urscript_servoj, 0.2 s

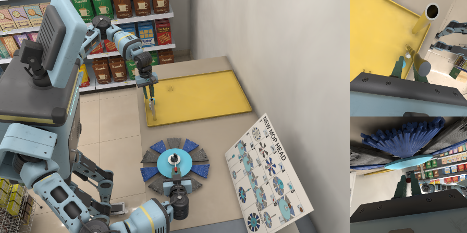R joints 71 49 -72 78 -36 59 -95, 510 -179 69, 0 94 -35, -100 0 0, 12. L joints 122 65 -118 119 -85 65 -26, 407 288 106, 3 -19 -98, -97 -25 2, 27. Torso joints 478. Base. Camera 507 -802 1073, 2 69 -73, 100 -8 -5
servoj([1.2385, 0.8585, -1.2601, 1.3571, -0.6244, 1.0384, -1.6545]) # right
rq_move(226) # right
servoj([2.1300, 1.1427, -2.0540, 2.0755, -1.4811, 1.1415, -0.4473]) # left
rq_move(193) # left
set_torso([0.478])
set_base([0.000, 0.000, 0.0000])

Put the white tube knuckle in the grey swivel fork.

servoj([1.2386, 0.8592, -1.2593, 1.3575, -0.6239, 1.0385, -1.6551]) # right
rq_move(238) # right
servoj([2.0790, 1.2497, -2.0226, 2.0737, -1.4026, 1.0214, -0.5941]) # left
set_base([0.000, 0.000, -0.0002])
